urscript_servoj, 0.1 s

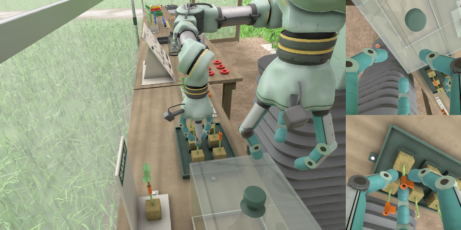R joints 91 4 -99 95 -119 97 -26, 435 67 110, 0 0 -100, -5 -100 0, 19, tips 0 -18 147, 15 8 147, -16 9 147. L joints 139 67 -120 127 -104 112 19, 346 335 289, 0 0 -100, 100 1 0, 54, tips 0 35 147, 30 -18 147, -31 -17 147. Torso joints 389. Base. Camera 520 596 539, -3 -84 -54, -99 8 -7
servoj([1.5873, 0.0634, -1.7348, 1.6555, -2.0822, 1.6860, -0.4457]) # right
rq_move(220) # right
set_thumb([0.000, -0.018, 0.147]) # right
set_index([0.015, 0.008, 0.147]) # right
set_middle([-0.016, 0.009, 0.147]) # right
servoj([2.4194, 1.1774, -2.1028, 2.2180, -1.8184, 1.9605, 0.3336]) # left
rq_move(158) # left
set_thumb([0.000, 0.035, 0.147]) # left
set_index([0.030, -0.018, 0.147]) # left
set_middle([-0.031, -0.017, 0.147]) # left
set_torso([0.389])
set_base([0.000, 0.000, 0.0000])

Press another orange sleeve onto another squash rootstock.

rq_move(218) # right
set_index([0.016, 0.009, 0.147]) # right
set_middle([-0.017, 0.009, 0.147]) # right
rq_move(157) # left
set_base([0.000, 0.000, 0.0002])
